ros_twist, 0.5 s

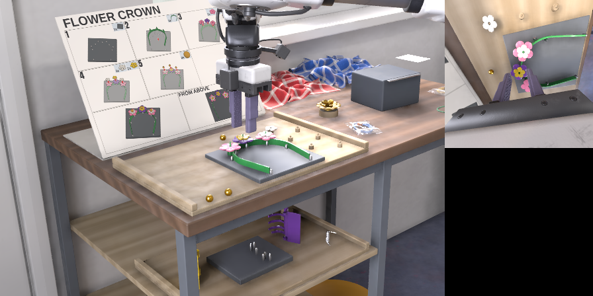R 749 -25 64, 1 1 -100, -98 18 0, 32. Camera 6 875 469, 62 -70 -36, -76 -65 -4

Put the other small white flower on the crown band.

twist: {linear: {x: 0.025, y: -0.189, z: -0.019}, angular: {x: 0.00, y: 0.00, z: 0.43}}
gripper: {position: 0.032}
